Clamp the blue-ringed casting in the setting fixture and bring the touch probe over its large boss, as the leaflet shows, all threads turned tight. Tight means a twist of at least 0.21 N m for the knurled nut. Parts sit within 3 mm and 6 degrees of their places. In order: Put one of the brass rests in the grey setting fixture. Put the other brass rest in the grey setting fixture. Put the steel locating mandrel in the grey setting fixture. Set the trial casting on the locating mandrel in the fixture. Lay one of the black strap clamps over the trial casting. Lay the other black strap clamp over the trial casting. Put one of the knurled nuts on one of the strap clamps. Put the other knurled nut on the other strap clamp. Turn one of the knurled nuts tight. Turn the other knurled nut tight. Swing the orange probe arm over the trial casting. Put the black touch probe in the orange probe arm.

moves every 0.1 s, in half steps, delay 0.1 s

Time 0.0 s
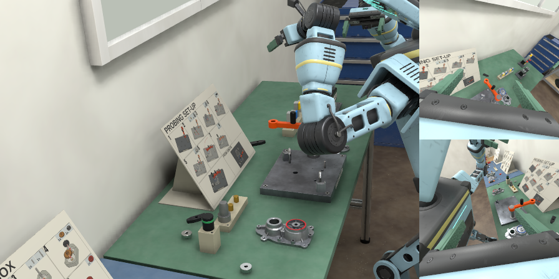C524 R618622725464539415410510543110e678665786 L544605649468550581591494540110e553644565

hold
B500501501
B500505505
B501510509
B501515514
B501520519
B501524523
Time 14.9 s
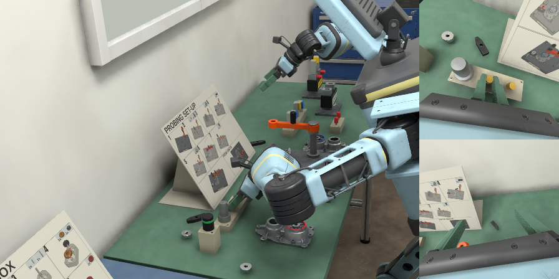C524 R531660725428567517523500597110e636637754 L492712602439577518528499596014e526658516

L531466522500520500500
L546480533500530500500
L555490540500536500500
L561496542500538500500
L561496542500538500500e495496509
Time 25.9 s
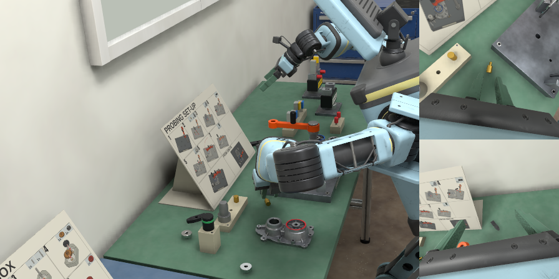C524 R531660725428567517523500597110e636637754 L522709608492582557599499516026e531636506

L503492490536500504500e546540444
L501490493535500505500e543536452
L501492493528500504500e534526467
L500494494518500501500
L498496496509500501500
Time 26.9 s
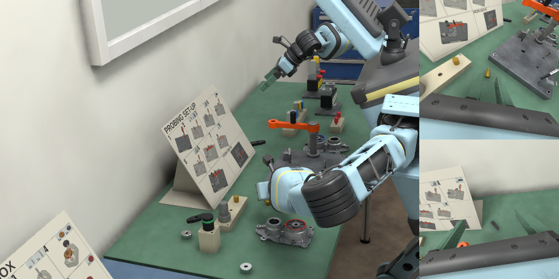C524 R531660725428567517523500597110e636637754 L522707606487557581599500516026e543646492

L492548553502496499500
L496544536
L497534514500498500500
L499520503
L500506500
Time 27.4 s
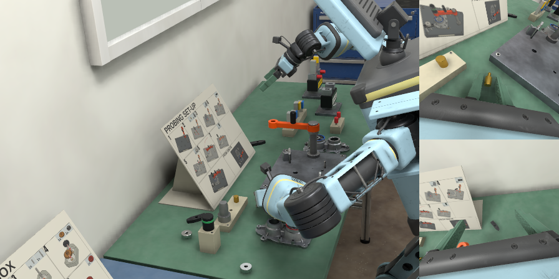C524 R531660725428567517523500597110e636637754 L520718616485557581598499518026e536658501

hold
L500500500500500500480
hold
hold
hold
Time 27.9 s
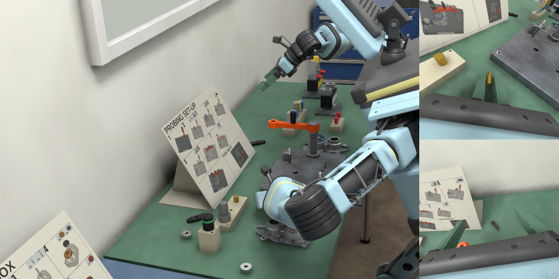C524 R531660725428567517523500597110e636637754 L520719616485557581598499519015e536659501

L502496499
L502482499
L500464500498498501500e495472498
L504456505491496499500e489468505
L513456510483492496500e483472516
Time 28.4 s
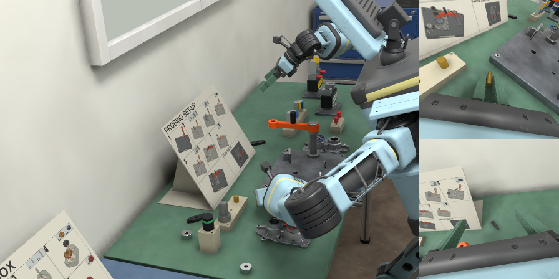C524 R531660725428567517523500597110e636637754 L521715616485557581598499519014e536656501

L521468515474488494500
L527480517468486491500
L529486518467484492500
L529486518467484492500
L530488516466484490500
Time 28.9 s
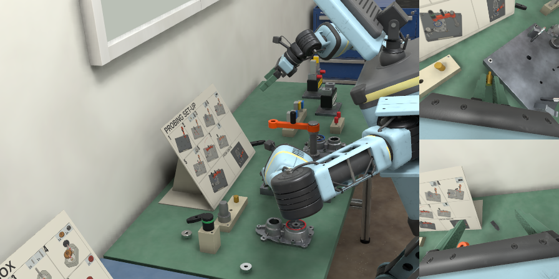C524 R531660725428567517523500597110e636637754 L526708620481575563595499530014e528651511

L530488516467484488500
L531488518467482488500e466464596
L532488519468482485500e473462598
L534488519468484485500
L535488516470484484500
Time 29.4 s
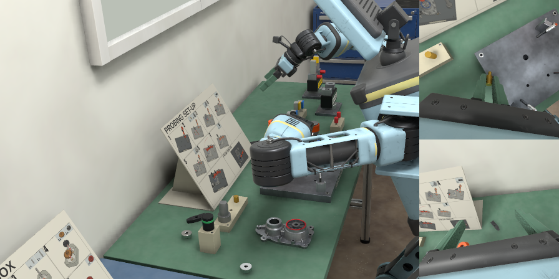C524 R531660725428567517523500597110e636637754 L535704625484593534589499545014e518642535

L535486516469484482500
L535486518471484482500
L534490519471484482500
L533494517471484482500
L533496517472484479500
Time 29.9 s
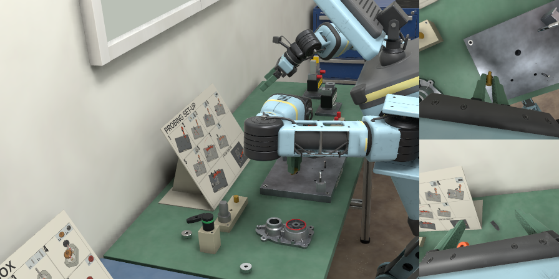C524 R531660725428567517523500597110e636637754 L544701629498600505581499558014e516637557

L534500514474484478500
L532504515474484478500
L529508514473484476500
L529512514475484476500
L531516513477484475500
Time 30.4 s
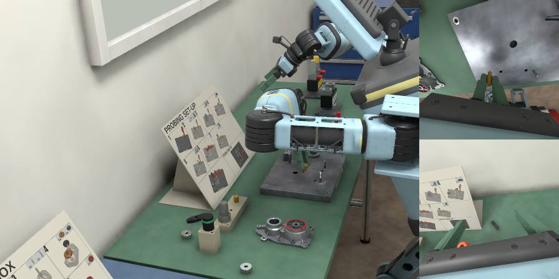C524 R531660725428567517523500597110e636637754 L553701634520596481571499570014e518640573

L529518512477484475500
L526520511479484476500
L519520509483488481500
L514516507488492487500
L506508504495496493500
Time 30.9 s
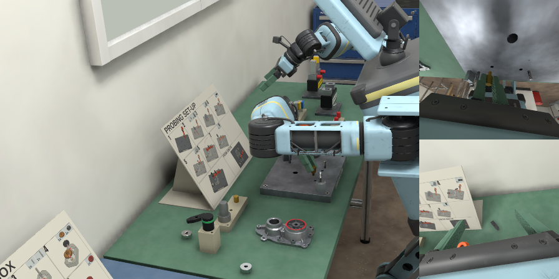C524 R531660725428567517523500597110e636637754 L560706637544584468560499580014e520650581

L503502501
hold
L500500500500500500500
L500502500
L499510498
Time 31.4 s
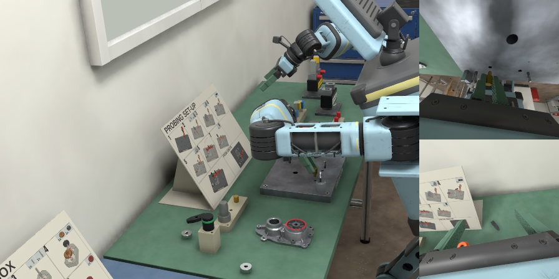C524 R531660725428567517523500597110e636637754 L561707638547582467559499581014e521651582

L499518498
L499518498
L502512499
L500510500
L500512500
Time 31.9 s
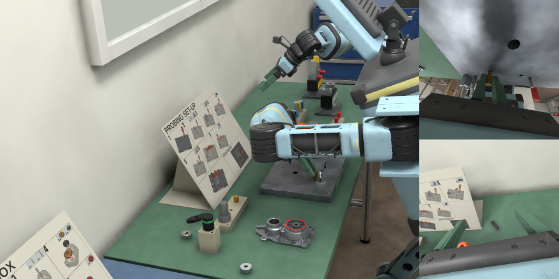C524 R531660725428567517523500597110e636637754 L561711637547582467559499581014e521653582

L500514500
L500516500
hold
hold
hold
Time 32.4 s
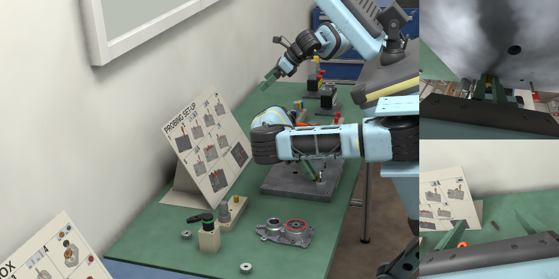C524 R531660725428567517523500597110e636637754 L561713637547582466559499581014e521655582

L500504500500500500511
hold
hold
hold
L498492501
L493476505
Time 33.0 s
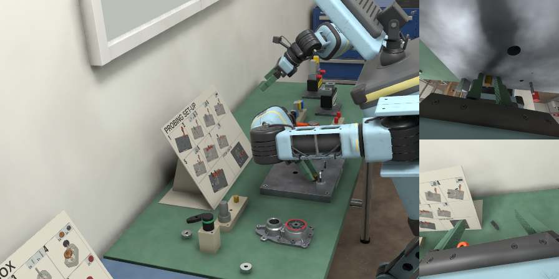C524 R531660725428567517523500597110e636637754 L561714637547582466559499581025e521655582

L487460505502500504500
L479452502505502507500
L469456493510504513500e489454479
L460472482517506519500e486454460
L453486476521508524500
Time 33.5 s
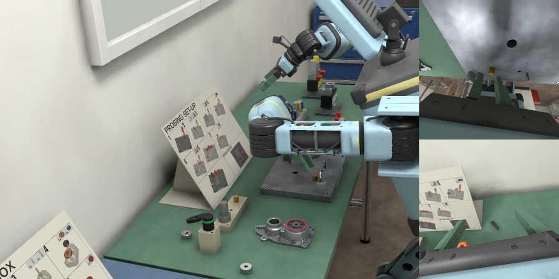C524 R531660725428567517523500597110e636637754 L556704638542585469560499580025e520647580

L450494473521510526500
L449498471522510528511
L448498474524508527500
L448498474525508524500
L447500472525508524500
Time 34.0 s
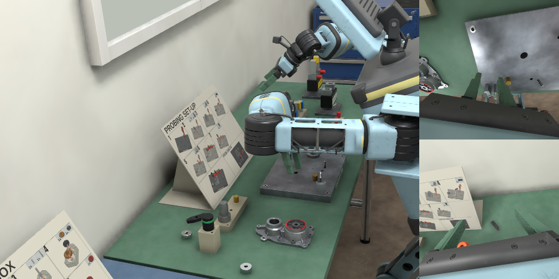C524 R531660725428567517523500597110e636636754 L543702630517597485566499575036e516639565

L447500472525508524500
L448500474525508524500
L448500474525508524500
L450500473525508524500
L451500475527510524500
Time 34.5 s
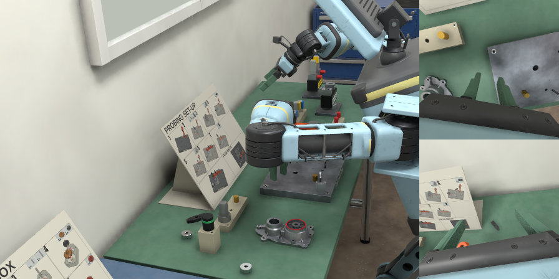C524 R531660725428567517523500597110e636636754 L529702623494599508572499569036e516638544

L451498475527510524500
L450498473527508524500
L450498473528508521500
L453496474528508521500e534514415
L451494475528508521500
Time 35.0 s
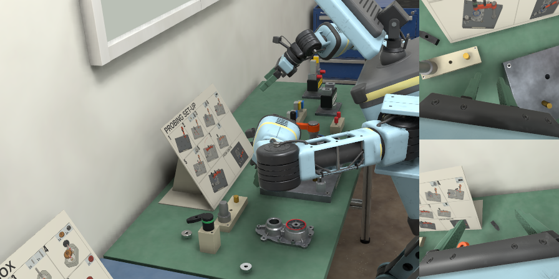C524 R531660725428567517523500597110e636636754 L516702615474591533578499563036e522642522

L453494474528508521500
L454494473529508518500
L460494477526508515500
L469496482518506512500
L483498490512502508500
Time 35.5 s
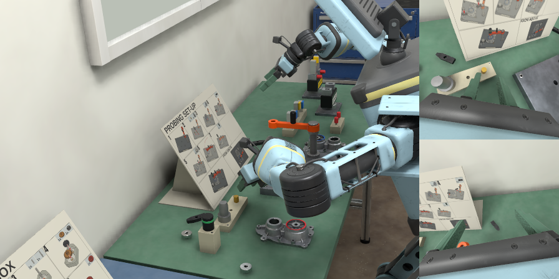C524 R531660725428567517523500597110e636636754 L504700608462573557583499556036e534647502

L492498497
hold
hold
hold
L495516509
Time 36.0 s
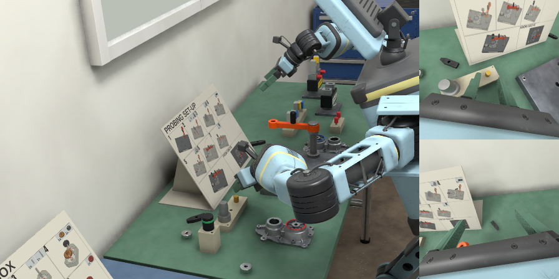C524 R531660725428567517523500597110e636636754 L501700607460569561583499556036e536648500

L489534520
L481548534
L475552538e470520543
L483546527
L494534511
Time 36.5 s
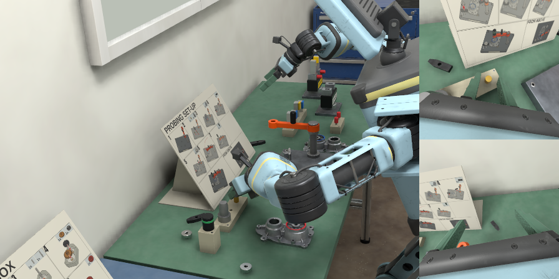C524 R531660725428567517523500597110e636636754 L497710614460569561583499555036e531652507

L501518502
hold
hold
L500500500500500500470
hold
hold
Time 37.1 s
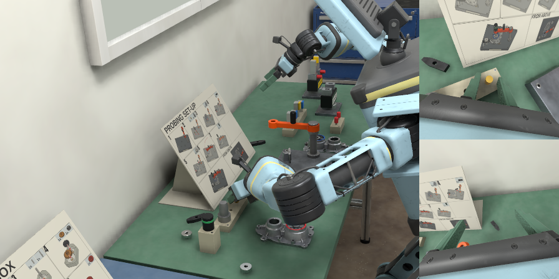C524 R531660725428567517523500597110e636637754 L496713614460569561583499556034e530654509

hold
hold
hold
L499498498
L499482498
L503466501500502500500
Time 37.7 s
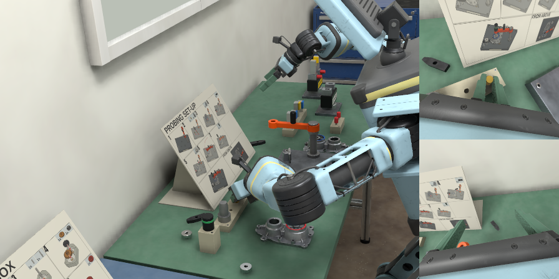C524 R531660725428567517523500597110e636637754 L496713614460569561583499556014e530654509

L517454510500508500500
L534454519500516500500
L553466530500526500500e492476507
L568482539500534500500e488482518
L576492542500536500500e486488523
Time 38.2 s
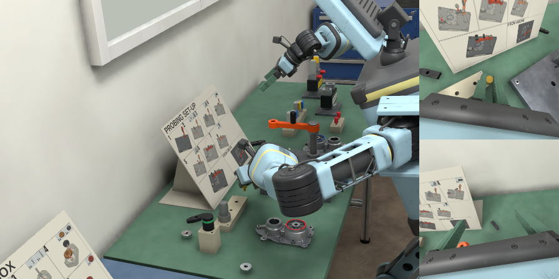C524 R531660725428567517523500597110e636637754 L505703619469569566590499543014e529649508

L578494542500536500500e484486524
L578498542500538500500
L578500542500538500500
L578500542500536500500
L579500539500536500500
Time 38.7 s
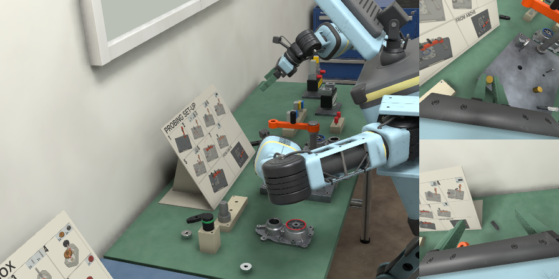C524 R531660725428567517523500597110e636637754 L526702631493569572600500510014e525646516

L581502538500536500500e478486552
L579502539499536498500
L579504539499538498500
L578506537502538499500
L575506536502536499500
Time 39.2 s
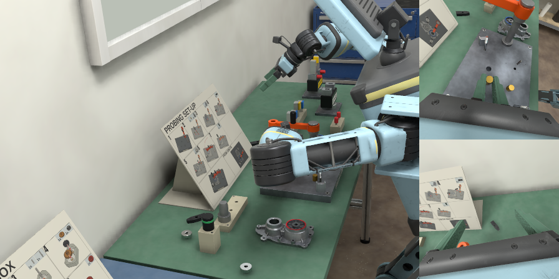C524 R531660725428567517523500597110e636637754 L547703642518569570597499475014e519643531

L575508536500536500500e488490576
L575510536500536500500e491492577
L572512533500534500500e494498576
L556514525500526500500
L537510517500518500500
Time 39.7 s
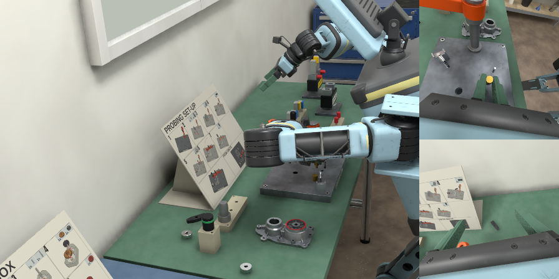C524 R531661725428567517523500597110e636637754 L566705652540569561584500446014e516642551

L518504508
hold
hold
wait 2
L502508499
L503516501
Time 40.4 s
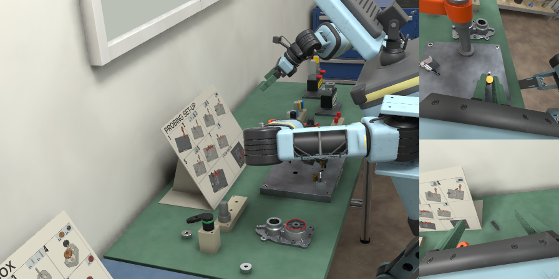C524 R531660725428567517523500597110e636637754 L570706654543569559581499441014e516643556

L501516502
L500512500
L500510500
L500512500
L500514500
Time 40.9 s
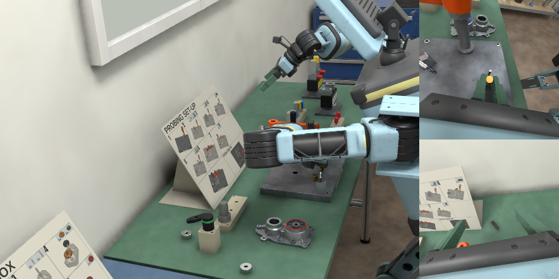C524 R531660725428567517523500597110e636637754 L570710654543569559581499441014e516646557

L500514500
hold
L500504500
hold
hold
L500502500500502500511
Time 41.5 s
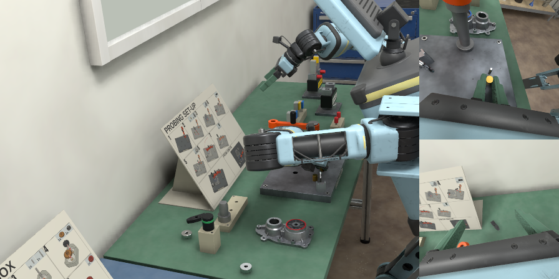C524 R531660725428567517523500597110e636637754 L570712654543568559581500441014e516648557

hold
hold
L500500500
L498492496
L495476493
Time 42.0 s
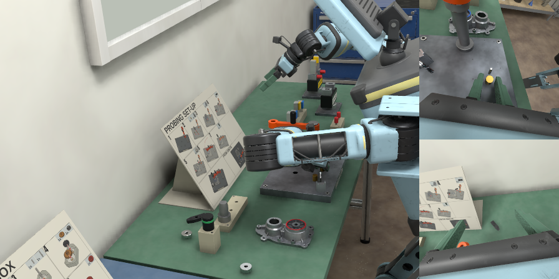C524 R531660725428567517523500597110e636637754 L570713654544568559580500441025e516648557

L485460491500496500500
L475452491500492500500e499462472
L459456495498484501500
L445472503498472501500
L437484504498466501500
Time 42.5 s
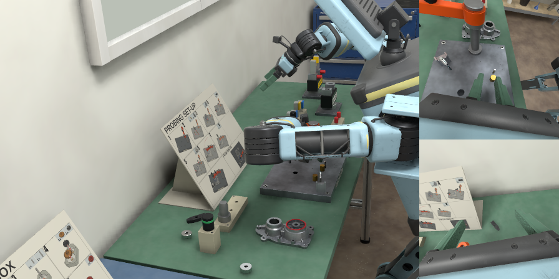C524 R531660725428567517523500597110e636637754 L563702652538569562586500448025e516640552

L435488501498464501500
L435488494498462501525
L438488486498462501500e504502462
L441490479498462501500e505506459
L444492473498462501500e506510456
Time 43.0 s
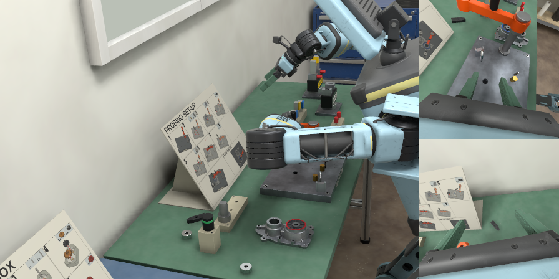C524 R531660725428567517523500597110e636637754 L546699650515570570598499480050e516639543

L446494468498462501500
L448492463498462501500
L451494455497462499500
L453496448497464499500e515504453
L454496445497464499500
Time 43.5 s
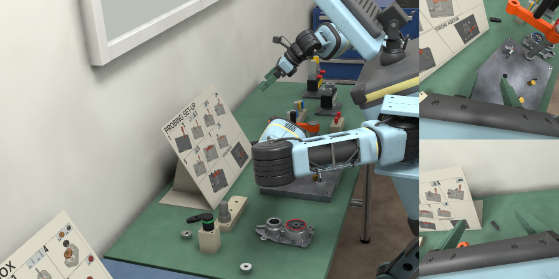C524 R531660725428567517523500597110e636637754 L532697639490572569599499516050e519642530

L455496443496462502500
L457498442496462500500
L457498442497464499500
L456496440497464499500e520498459
L457498438497462499500e520496459
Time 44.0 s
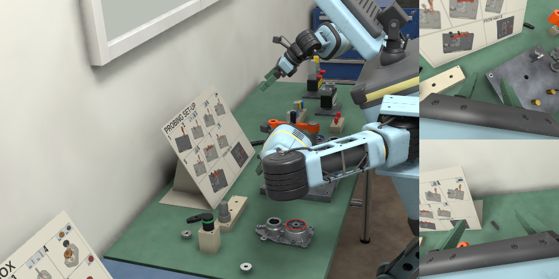C524 R531660725428567517523500597110e636637754 L520696623468574560588499548050e524644517

L458496439498462501500e520498464
L458498439497464499500e519500468
L456496440497464499500e518498471
L454496441499462498500e518500475
L455494443499462498500e516496476
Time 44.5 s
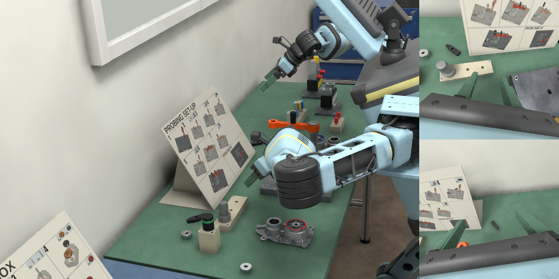C524 R531660725428567517523500597110e636637754 L509695606451575544566499575050e530643507

L455496443497462499500e512496482
L453496444497464499500e512496482
L452494446499464498500
L458494455499468498500
L469496467499476498500
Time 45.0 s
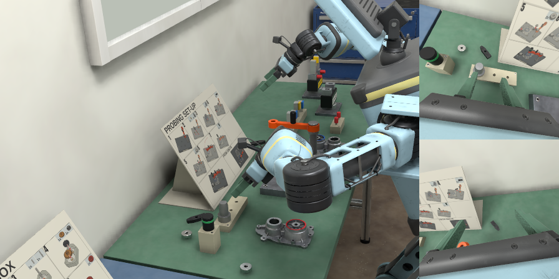C524 R531660725428567517523500597110e636636754 L497694591440576525537498593050e534643502

L481498480497486499500
hold
hold
hold
L491516504
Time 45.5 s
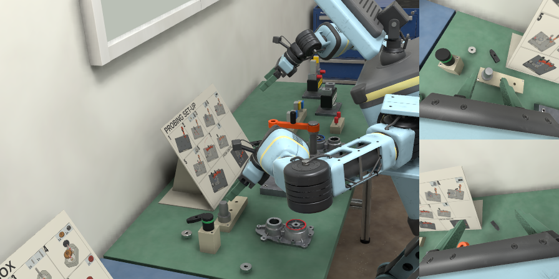C524 R531660725428567517523500597110e636637754 L494694587439577519529499596050e534643502

L479534507
L467548509
L461552511
L473546509e489512515
L491534504e493506509
